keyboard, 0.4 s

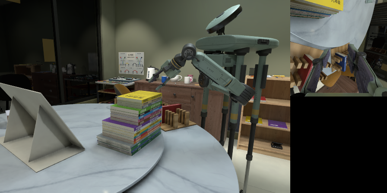R 59 140 1003, -62 69 37, -59 -72 35, 44. Base. Camera 379, 0 21 98, 100 -1 0

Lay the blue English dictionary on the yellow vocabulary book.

> a23 f31 w91 k6 l11
